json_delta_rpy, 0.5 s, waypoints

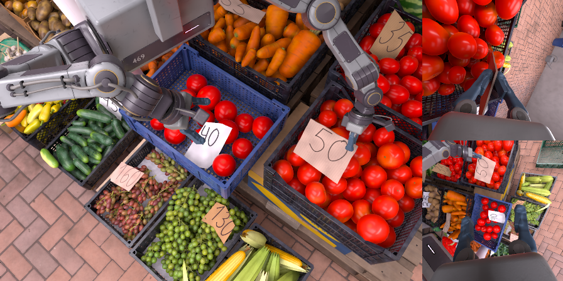R 341 -64 934, 20 52 -83, 72 -65 -24, 72. L 506 346 563, 38 -41 -83, 22 -83 52, 2. Base. Camera 698 -224 1671, -38 18 -91, 56 83 -6

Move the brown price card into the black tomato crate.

{"right": {"position": {"x": -0.1, "y": 0.0, "z": 0.9}, "rotation": {"roll": 0.1, "pitch": 0.0, "yaw": 0.0}}, "left": {"position": {"x": -0.8, "y": 0.4, "z": -1.5}, "rotation": {"roll": 1.1, "pitch": 0.1, "yaw": 0.3}, "grip": 0.00}, "base": {"forward": 0.0, "left": 0.6, "turn_left": 0.0}}
